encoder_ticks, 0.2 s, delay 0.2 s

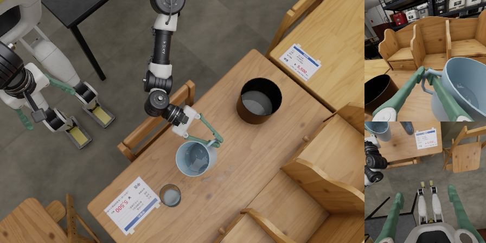R joints 156 7 -99 105 -75 39 -170, 434 -23 499, 0 0 -100, 0 -100 0, 124. L joints 87 32 -105 84 39 -66 -127, 790 293 222, 92 27 -27, 16 -92 -36, 3. Torso joints 485. Camera 882 36 1278, -21 20 -96, 70 71 -1
3825,2127,925,3243,1197,2487,117,124,3039,2416,855,3002,2496,1298,607,3,485

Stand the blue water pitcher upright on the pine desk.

3825,2127,925,3245,1197,2487,118,124,2971,2449,912,3016,2494,1314,691,0,485
